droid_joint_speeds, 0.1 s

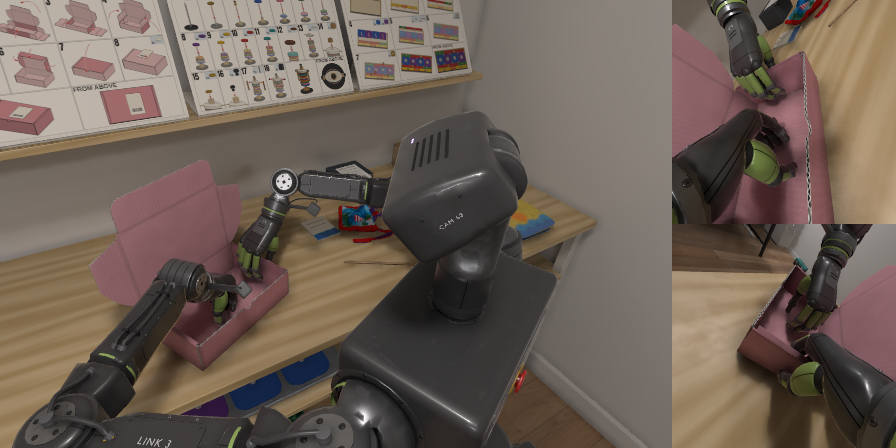R joints 74 38 -72 76 107 -74 -60, 526 -146 778, 0 0 -100, -3 100 0, 5, tips 15 50 121, 21 70 125, 4 71 124, -13 72 122, -27 73 109. L joints 78 30 -84 96 76 -53 6, 496 4 768, 0 0 -100, -48 87 0, 33, tips 15 -23 124, 21 -70 125, 4 -71 125, -13 -71 121, -27 -73 109. Torso joints 264. Base. Camera -78 387 1466, 49 -66 -57, -80 -61 2

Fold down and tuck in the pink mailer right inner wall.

[-0.02, 0.03, 0.01, -0.01, 0.01, -0.01, -0.04, 1.00, 0.000, 0.000, 0.000, -0.002, -0.013, -0.005, -0.001, -0.010, -0.002, 0.000, 0.000, 0.000, 0.000, 0.000, 0.000, 0.00, 0.00, 0.00, 0.00, 0.00, 0.00, 0.00, 0.81, 0.000, 0.000, 0.000, 0.000, 0.000, 0.000, 0.000, 0.000, 0.000, 0.000, 0.000, 0.000, 0.000, 0.000, 0.000, 0.000, 0.000, 0.000, 0.00]
